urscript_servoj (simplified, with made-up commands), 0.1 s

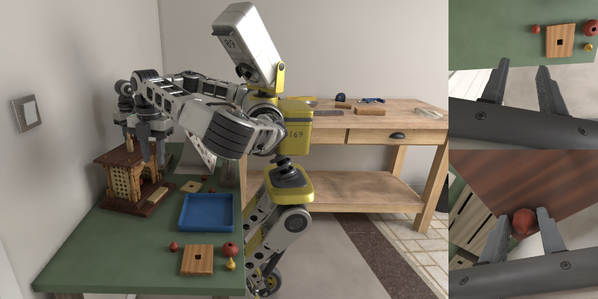R joints 103 13 -101 56 -75 90 -101, 564 -93 220, 0 0 -100, 60 80 0, 34. L joints 130 64 -107 111 -67 102 119, 371 290 306, 0 0 -100, -95 30 0, 34. Torso joints 365. Base. Camera 167 999 633, 1 -92 -39, -100 -1 0
right: servoj([1.8016, 0.2290, -1.7705, 0.9827, -1.3029, 1.5793, -1.7626])
right: rq_move(177)
left: servoj([2.2622, 1.1218, -1.8609, 1.9456, -1.1752, 1.7785, 2.0851])
left: rq_move(177)
set_torso([0.365])
set_base([0.000, 0.000, 0.0000])

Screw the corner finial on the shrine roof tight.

right: servoj([1.7972, 0.2304, -1.7609, 0.9845, -1.3141, 1.5830, -2.2889])
left: servoj([2.2613, 1.1219, -1.8614, 1.9458, -1.1760, 1.7776, 2.0849])
set_base([0.000, 0.000, -0.0001])
